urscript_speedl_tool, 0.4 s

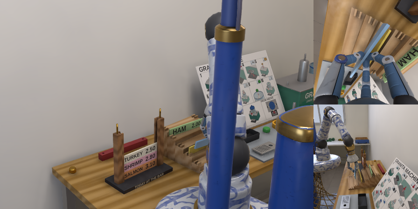R 210 753 1522, -11 99 12, -60 -16 78, 3, tips 0 -13 146, 6 5 144, -6 5 144. Base. Camera 865, 0 38 92, 100 -1 0

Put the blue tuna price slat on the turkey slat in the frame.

speedl(in_tool([0.090, 0.054, -0.182, 0.05, -0.02, 1.87]), a=5)
rq_move(255)
set_thumb([0.000, 0.000, 0.000])
set_index([0.000, 0.000, 0.000])
set_middle([0.000, 0.000, 0.000])
set_base([0.000, 0.000, 0.000])
